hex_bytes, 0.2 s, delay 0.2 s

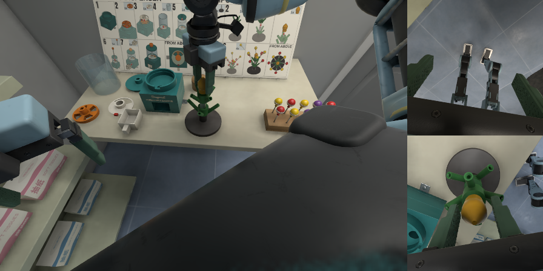R -1 288 380, 1 100 -2, 58 -2 -81, 44. L -225 235 88, 0 100 0, 84 0 54, 110. Base. Camera 456, 0 82 57, 100 0 0

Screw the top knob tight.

7FE7FE7F57FE7FF2F29A5800800800800800800000800800800
